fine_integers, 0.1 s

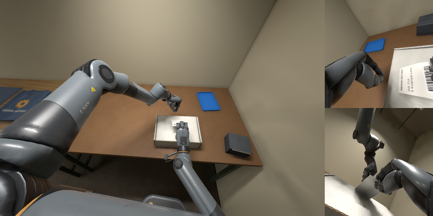R 520 -28 148, 89 9 -44, 44 4 90, 0, tips 17 41 123, 24 53 124, 6 54 124, -13 53 120. L 653 0 135, -11 -9 -99, -70 72 1, 0, tips 14 -38 122, 24 -47 124, 6 -44 69, -13 -41 62. Base. Head 9 49. Camera 128 12 746, 65 10 -75, 15 -99 0
52034,-2841,14778,14782,16248,10134,0,1684,4120,12261,2405,5315,12376,560,5368,12437,-1311,5278,11973,65348,8,13477,11321,-27832,637,0,1446,-3757,12231,2351,-4745,12384,560,-4387,6898,-1330,-4115,6157,0,0,0,1508,8516

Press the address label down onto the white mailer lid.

51851,-2872,14564,14783,16243,10125,0,1883,5229,11859,2305,4528,12033,560,4888,12220,-1303,5286,11971,64783,-179,13560,11198,-27878,627,0,1499,-3972,12179,2355,-4898,12401,560,-4387,6888,-1328,-4117,6147,-24,0,-2,1513,8516
